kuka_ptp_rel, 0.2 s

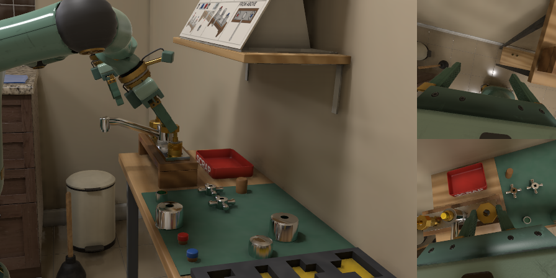R joints 124 41 -108 125 -141 88 63, 536 -150 140, 57 0 -82, 0 -100 0, 42. L joints 72 68 -48 129 113 -117 -87, 473 308 120, 34 0 -94, 0 -100 0, 110. Torso joints 228. Base. Camera 298 -1183 385, 30 92 -25, 95 -30 4

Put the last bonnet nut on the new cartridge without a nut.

R: PTP_REL {A1 -0.73, A2 -0.67, A3 0.05, A4 -2.15, A5 -0.38, A6 -0.63, A7 -0.29}
R: GRIP(32.0)
